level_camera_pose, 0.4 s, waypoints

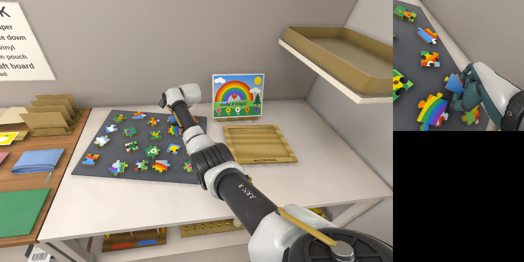R -63 569 682, 0 100 0, -44 0 90, 23, tips 17 20 106, 17 73 108, 6 44 66, -10 41 59, -21 40 53. Base. Head -35 38. Camera 579, 4 68 73, 100 -5 0
R484642421500600500456500590023t500500500i500500500m500500500r500500500l500500500 B500500500 E500500

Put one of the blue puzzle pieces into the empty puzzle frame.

R486635418500600500479500598009t501512497i502488496m501500497r500501497l500501497 E505500
